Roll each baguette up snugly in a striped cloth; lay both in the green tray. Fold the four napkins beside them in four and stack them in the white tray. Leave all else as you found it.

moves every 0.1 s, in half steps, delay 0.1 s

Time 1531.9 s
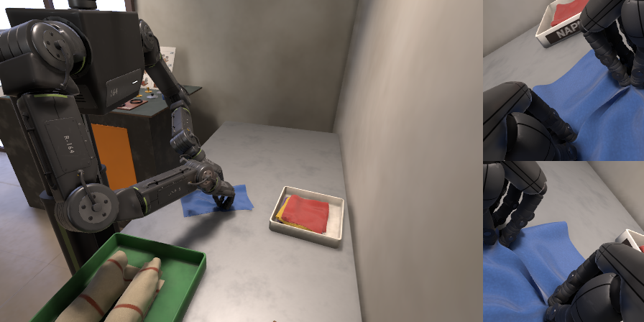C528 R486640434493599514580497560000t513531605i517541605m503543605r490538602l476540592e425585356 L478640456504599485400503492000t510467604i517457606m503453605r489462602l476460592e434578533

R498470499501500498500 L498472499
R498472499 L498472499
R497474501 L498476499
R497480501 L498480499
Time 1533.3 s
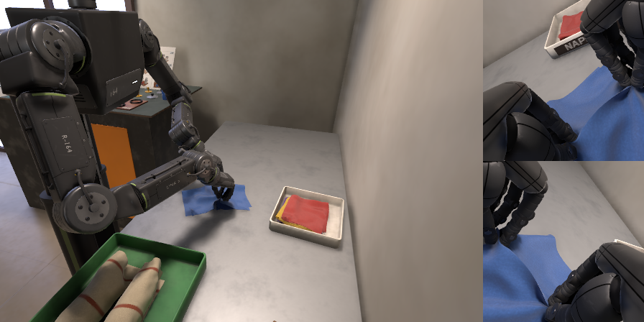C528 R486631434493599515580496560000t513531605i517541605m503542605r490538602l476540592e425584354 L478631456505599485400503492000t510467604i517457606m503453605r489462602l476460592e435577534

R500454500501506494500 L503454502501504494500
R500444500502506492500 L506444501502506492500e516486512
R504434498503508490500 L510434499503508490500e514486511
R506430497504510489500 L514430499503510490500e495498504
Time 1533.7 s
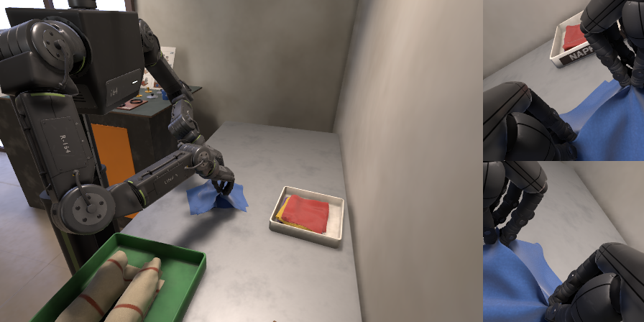C528 R487625434497599515582494557000t513531605i517541605m503542605r490538602l476540592e425584353 L479625456507599486400506495000t510467604i517457606m503453605r489462602l476460592e437575536

R513426494504512486500 L520428498503512488500e477508500
R514428492504514486500 L525428496504512486500e473514495
R519430491505516484500 L531430495504514481500e491506495
R525432489504518481500 L538432495504514481500
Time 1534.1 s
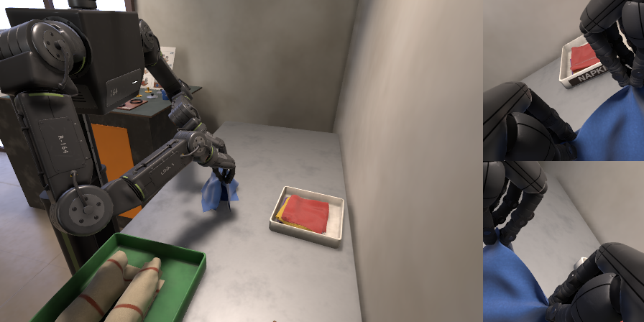C528 R489613434505598518584487552000t513531605i517541605m503542605r490538602l476540592e424584353 L483613456512598487401513501000t510467604i517457606m503453605r489462602l476460592e435575536

R530438488504520481500 L544436493503516479500
R536442486504520481500 L549442492502516480500
R538448487504520481500 L553446492502516480500
R543452486502518480500 L557452490502516480500
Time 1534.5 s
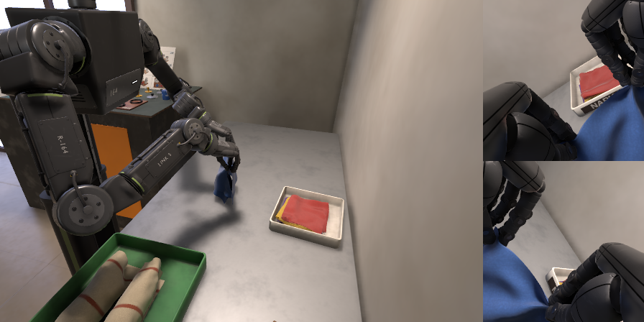C528 R494602432517597519588477542000t513531605i517542605m503542605r490538602l476540592e425585354 L490602455522597488403523510000t510467604i517457606m503453605r489462602l476460592e438574536

R547456488501518479500 L562456490502516480500
R551460488501518479500i498484493 L566460490502516480500
R554462488501518479500e521500515 L569462490501516479500
R555466486501516482500 L569464490500516481500
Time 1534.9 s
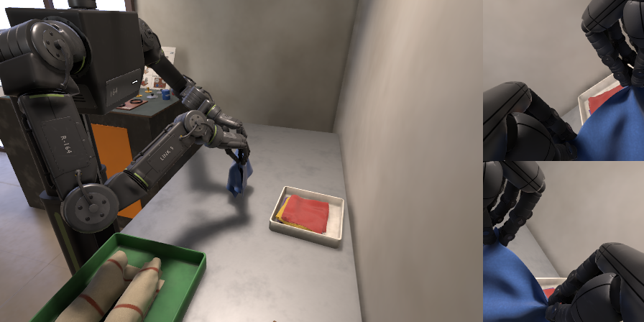C528 R503594430529594517589467532000t513532605i518542605m503542605r490538602l476540592e427585357 L501594453531594486408533519000t510466604i517457606m503453605r489462602l476460592e443571536

R555468486500516481500t502526488 L568468487500516481500e535476500
R554470483500516481500 L569470485500516481500e536478498
R555472481500516481500 L570472483498516480500
R555474481500516481500 L569474481498518480500
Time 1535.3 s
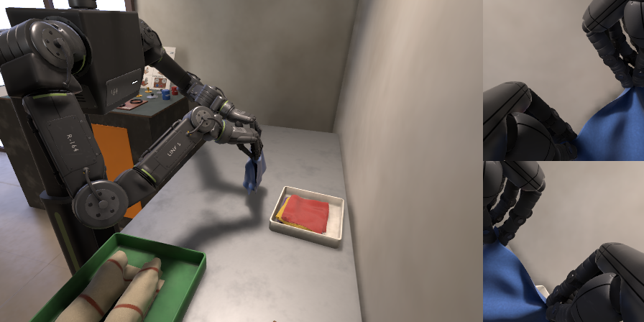C528 R513589428540590514587457524000t513532605i519540605m503542605r490538602l476540592e430585359 L513589451540590483414543528000t510466604i517457606m503453605r489462602l476460592e449568536

R556476480498516480500 L570476479498516480500
R557478478498518480500 L572478477498516480500
R556480475498518480500t503526488 L571480474497516482500
R555482474498516480500 L569482473497516482500
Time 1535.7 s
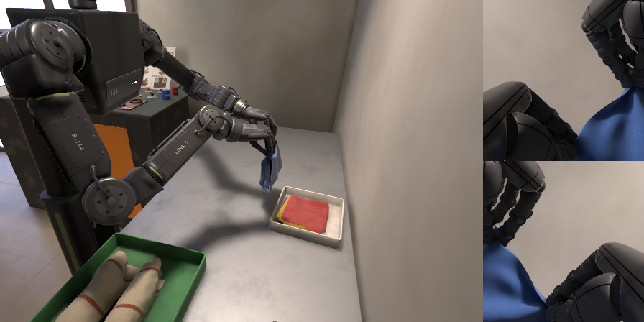C528 R523585424551586509584448517000t513532605i519540605m503542605r490538602l476540592e433585363 L526585448547585478422552535000t510466604i517456606m503453605r489462602l476460592e454566534

R551484477497514482500 L565482476497516482500
R547484479496514484500 L560484477496514484500
R541486482497512485500 L551486481496512486500
R531488486498510487500 L541490485497508489500
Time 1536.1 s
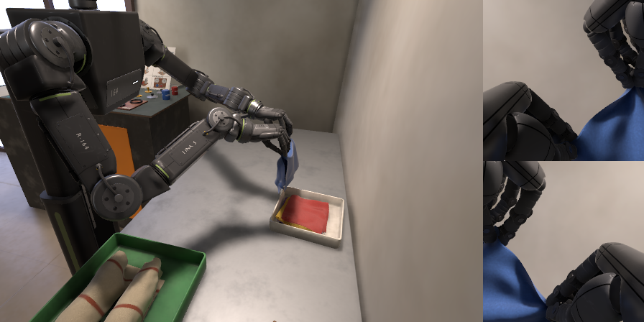C528 R533582420560580503580440510000t513532605i519540605m503542605r490538602l476540592e436585366 L537582443553580472431560541000t510466604i517456606m503453605r489462602l476460592e459565530

R523490488 L529492487498506492500
R515492490499506495500 L519494491500504493500
hold
R502498497
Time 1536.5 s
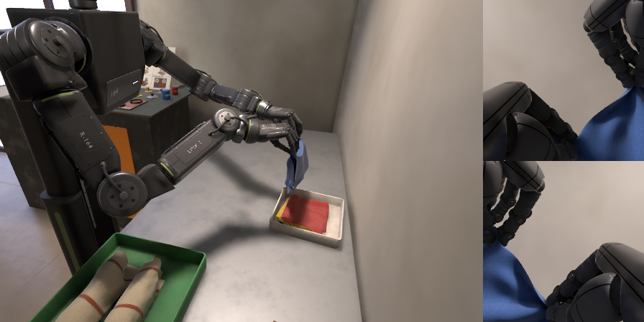C528 R538580418564577500577436507000t513532605i519540605m503542605r490538602l476540592e437584368 L544580441556577469436564543000t510466604i517456606m503453605r489462602l476460592e462564527

hold
R498498499501500498500
hold
hold
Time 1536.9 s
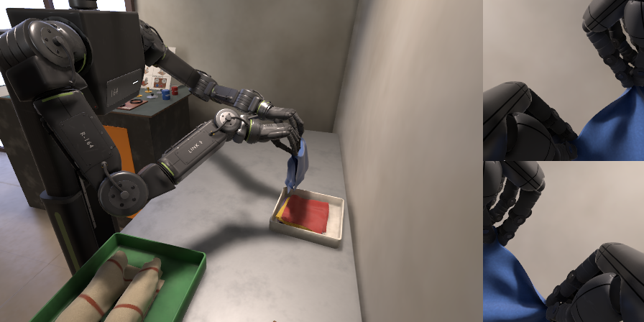C528 R538580418565576499576435507000t513532605i519540605m503542605r490538602l476540592e438584369 L544580441557576469437565544000t510466604i517456606m503453605r489462602l476460592e462565527

hold
hold
hold
R493498496501500503500 L495498497
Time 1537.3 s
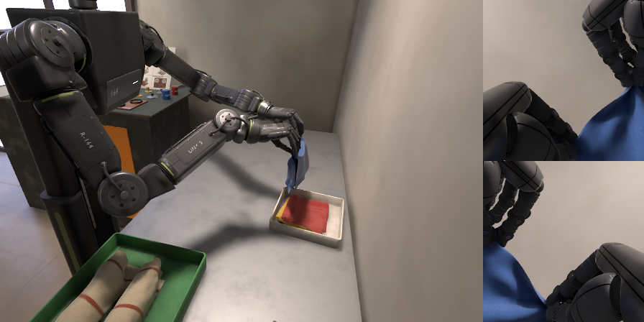C528 R538580418565576499576435506000t513532605i519540605m503542605r490538602l476540592e437585369 L544580441557576469437565543000t510466604i517456606m503453605r489462602l476460592e462565527

R486498492 L488496493501502503500
R478496487502502508500 L479496488502502508500e511484504
R467494481503502511500e493496477 L469494482503502511500
R457492475505502515500 L460492474505502515500
